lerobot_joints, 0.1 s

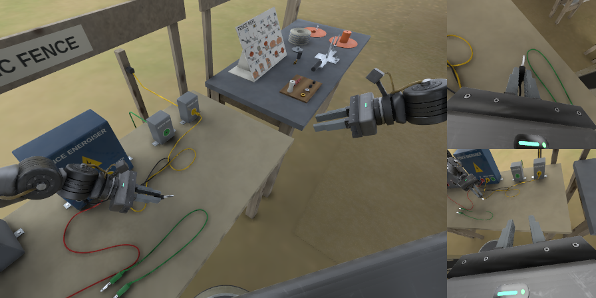R joints 79 91 -81 124 -34 16 -102, 461 -373 300, 50 65 -57, 79 -61 -1, 30. L joints 72 44 -103 103 -29 15 -130, 465 110 96, -7 -77 -63, -100 10 0, 12. Torso joints 839. Base. Camera 125 -19 681, 62 -16 -77, -25 -97 0
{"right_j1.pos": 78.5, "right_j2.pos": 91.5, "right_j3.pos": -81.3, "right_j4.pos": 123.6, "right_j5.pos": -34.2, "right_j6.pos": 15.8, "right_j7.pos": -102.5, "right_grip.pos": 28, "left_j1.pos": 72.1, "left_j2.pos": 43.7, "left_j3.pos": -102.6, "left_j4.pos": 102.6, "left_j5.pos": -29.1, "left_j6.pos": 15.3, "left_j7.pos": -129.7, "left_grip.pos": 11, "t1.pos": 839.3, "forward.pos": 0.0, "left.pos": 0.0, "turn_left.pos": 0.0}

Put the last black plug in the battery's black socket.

{"right_j1.pos": 78.5, "right_j2.pos": 91.5, "right_j3.pos": -81.3, "right_j4.pos": 123.6, "right_j5.pos": -34.2, "right_j6.pos": 15.7, "right_j7.pos": -102.5, "right_grip.pos": 28, "left_j1.pos": 69.5, "left_j2.pos": 48.1, "left_j3.pos": -100.4, "left_j4.pos": 107.6, "left_j5.pos": -25.4, "left_j6.pos": 7.3, "left_j7.pos": -124.1, "left_grip.pos": 0, "t1.pos": 839.3, "forward.pos": 0.0, "left.pos": 0.0, "turn_left.pos": 0.0}
